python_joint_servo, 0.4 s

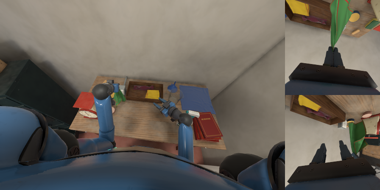R joints -3 -19 132 43 -61 -57, 452 -62 279, 66 63 -39, -74 63 -23, 44. L joints 3 3 145 -2 -101 1, 498 244 366, 73 7 -68, -10 100 0, 6. Torso joints 825. Base. Camera 101 8 879, 55 7 -83, 12 -99 0
right.servo_j([-0.055, -0.328, 2.313, 0.749, -1.069, -0.993])
right.gripper.move(0.044)
left.servo_j([0.050, 0.055, 2.530, -0.035, -1.765, 0.023])
left.gripper.move(0.006)
torso.move(0.825)
base.move(0.000, 0.000, 0.000)

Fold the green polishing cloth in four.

right.servo_j([0.016, -0.409, 2.193, 1.133, -0.997, -1.244])
left.servo_j([-0.156, 0.045, 2.552, -0.138, -1.782, 0.096])
left.gripper.move(0.001)
